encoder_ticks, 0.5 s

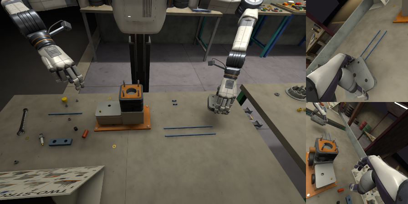R joints 73 72 -74 110 92 -45 -10, 544 -256 271, 12 12 -99, 70 69 17, 51, tips 15 13 125, 24 80 126, 6 80 126, -10 40 66, -21 40 60. L joints 88 74 -118 102 72 -26 16, 517 379 101, -3 1 -100, -93 37 3, 96, tips 14 15 122, 21 -104 125, 4 -100 126, -12 -100 122, -27 -97 106. Torso joints 730. Base. Camera 992 -19 626, -69 10 -72, 9 99 5
2873,2864,1210,3301,3091,1535,1939,51,15,13,125,24,80,126,6,80,126,-10,40,66,-21,40,60,3052,2895,703,3207,2868,1748,2229,96,14,15,122,21,-104,125,4,-100,126,-12,-100,122,-27,-97,106,730,0,0,2048

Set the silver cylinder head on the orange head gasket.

2873,2865,1211,3303,3092,1535,1939,51,15,13,125,24,80,126,6,80,125,-10,40,66,-22,40,59,3112,2840,750,3302,2953,1647,2123,86,12,-20,127,21,-88,128,4,-90,126,-12,-94,122,-28,-98,105,730,0,0,2048
